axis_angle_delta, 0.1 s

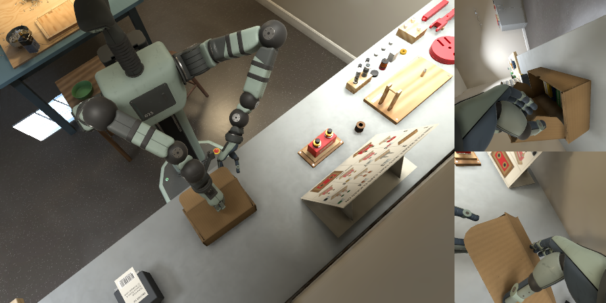R 499 20 183, -40 -13 -91, 87 27 -42, 81, tips 12 -12 103, 18 88 105, 3 90 105, -11 90 102. L 448 123 139, 77 -10 -63, 13 99 0, 21, tips 13 -18 104, 17 -52 105, 3 -53 104, -11 -56 102. Base. Camera 903 20 1170, -46 11 -88, 49 86 -15

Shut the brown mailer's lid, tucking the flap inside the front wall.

right position: 0.0 -0.1 0.0; rotation: 0.57 -0.82 0.00 0.1; thumb: 0.1 0.2 0.1; index: 0.0 0.1 0.0; middle: 0.0 0.0 0.0
left position: -2.6 3.3 1.4; rotation: 0.57 0.62 -0.53 13.1; gripper: 4.5; thumb: 0.0 1.1 0.0; index: 0.1 -1.5 0.1; middle: 0.0 -1.4 0.1; ring: 0.0 -1.2 0.0
base: 0.0 0.0 0.0
